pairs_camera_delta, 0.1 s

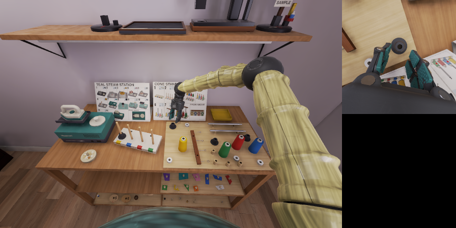R 28 31 975, -15 85 50, -77 -42 48, 48. Base. Camera 743, 0 -75 -66

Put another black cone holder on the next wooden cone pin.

position x=-1 y=+9 z=+3
